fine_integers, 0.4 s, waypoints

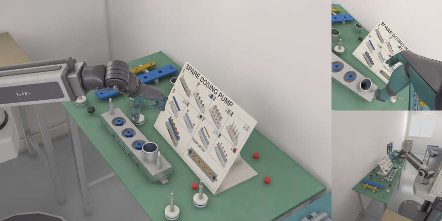R 537 -275 253, 1 -2 -100, 99 11 1, 82, tips 15 -1 122, 24 95 122, 6 96 123, -8 31 77, -18 32 69. Base. Camera 6 -1353 1220, 38 68 -63, 87 -49 -1
53704,-27531,25269,20781,23299,-112,8179,1515,-106,12177,2385,9524,12160,607,9622,12294,-833,3135,7686,-1800,3172,6900,0,0,0

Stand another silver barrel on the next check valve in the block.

58734,-24949,32578,22775,21445,-91,8199,1530,-157,12176,2380,9574,12130,599,9654,12295,-837,3126,7769,-1798,3262,7059,0,2,0
